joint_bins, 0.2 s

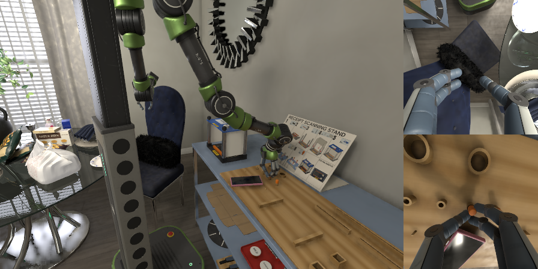R joints 20 20 49 31 -82 62, 518 -337 40, -1 -11 -99, -1 -99 11, 0, tips 0 -9 145, 12 14 148, -12 2 144. L joints 59 12 95 -42 -109 -94, 248 638 254, 0 0 -100, -93 37 0, 32, tips 0 25 145, 12 -25 146, -12 -25 147. Torso joints 831. Base. Camera -256 -867 582, 53 77 -34, 82 -57 -2

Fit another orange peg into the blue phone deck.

124 116 167 126 104 141 0 128 128 128 128 128 128 128 128 128 128 128 128 128 128 128 66 128 128 128 128 128 128 128 128 128 128 128 128 128
